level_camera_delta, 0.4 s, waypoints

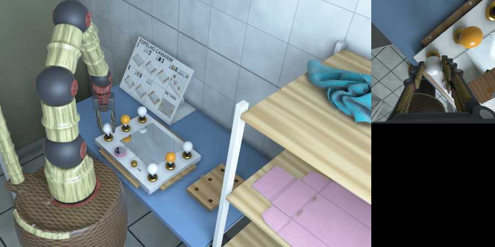R -301 1200 1324, 0 100 1, 99 0 13, 42. Base. Camera 1307, 3 66 75, 100 -5 0

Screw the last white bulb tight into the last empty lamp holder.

R500502501500500500512 B500500500
